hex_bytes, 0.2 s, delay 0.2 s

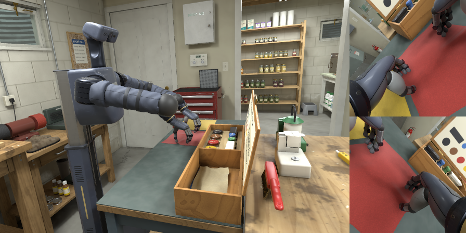R 19 436 1164, 2 100 -1, 99 -2 -11, 46, tips 15 10 125, 21 69 125, 4 72 125, -13 69 122, -27 71 109. L 82 437 1336, 2 100 -1, -83 2 55, 43, tips 15 -13 124, 21 -70 125, 4 -71 125, -13 -70 122, -28 -72 109. Base. Camera 432, -2 25 97, 100 7 0

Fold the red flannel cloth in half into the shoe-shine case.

7F6825802800800800B9280486A8078047FF7F67FF7FC7FE8007F98017FE7F88017F87DA7F8800800800B7C7FA79A7FB80181A7F78008147F17F58238007F4823802800800800
